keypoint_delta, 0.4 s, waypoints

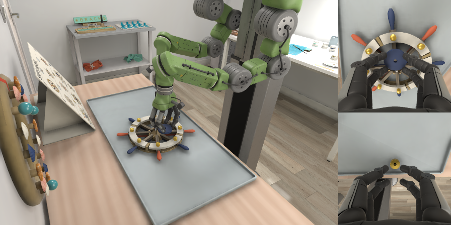R -18 574 1129, 0 100 0, -50 0 87, 24, tips 19 -20 147, 18 20 147, -18 19 147, -18 -20 147. L -2 551 773, 1 100 0, -71 1 -70, 33, tips 19 25 146, 18 -25 146, -18 -22 146, -18 26 146. Base. Camera 630, 1 54 84, 100 -3 0

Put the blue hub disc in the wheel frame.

R500500500503500496499500504i500500500m500500500r500500500 L467499526506501512485501490t499491497i500516494m500514495r500485496 B500500500
